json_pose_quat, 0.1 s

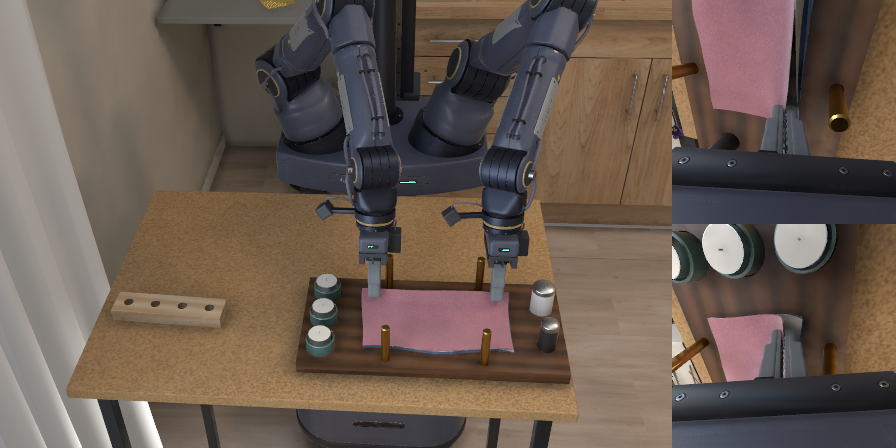R 563 9 58, 25 0 -97, -97 1 -25, 2. L 563 220 59, 26 0 -97, -97 1 -26, 2. Base. Camera 1628 68 1026, -79 -9 -61, -9 100 -3
{"right": {"position": [0.563, 0.009, 0.058], "rotation": [0.091, -0.699, 0.704, -0.089], "gripper": 0.002}, "left": {"position": [0.563, 0.220, 0.059], "rotation": [0.091, -0.699, 0.703, -0.093], "gripper": 0.002}, "base": [0.000, 0.000, 0.000]}

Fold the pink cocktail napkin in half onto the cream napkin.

{"right": {"position": [0.559, 0.009, 0.057], "rotation": [0.091, -0.699, 0.703, -0.095], "gripper": 0.000}, "left": {"position": [0.560, 0.221, 0.058], "rotation": [0.092, -0.699, 0.703, -0.093], "gripper": 0.000}}
